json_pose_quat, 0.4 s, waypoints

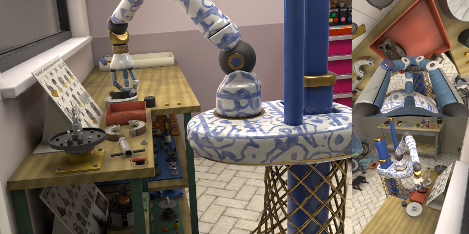R 425 -293 903, -1 0 -100, -91 -40 0, 10, tips 0 -1 144, 2 7 147, -28 12 146. Camera 325 1209 1225, -5 -96 -28, -99 8 -7
{"arm": {"position": [0.425, -0.293, 0.903], "rotation": [0.000, 0.838, -0.546, -0.004], "gripper": 0.010, "thumb": [0.000, -0.001, 0.144], "index": [0.002, 0.007, 0.147], "middle": [-0.028, 0.012, 0.146]}}

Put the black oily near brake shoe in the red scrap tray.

{"arm": {"position": [0.426, -0.321, 0.838], "rotation": [0.004, 0.813, -0.582, -0.001], "gripper": 0.022, "thumb": [0.000, 0.021, 0.128], "index": [-0.027, -0.015, 0.117], "middle": [0.005, -0.003, 0.127]}}
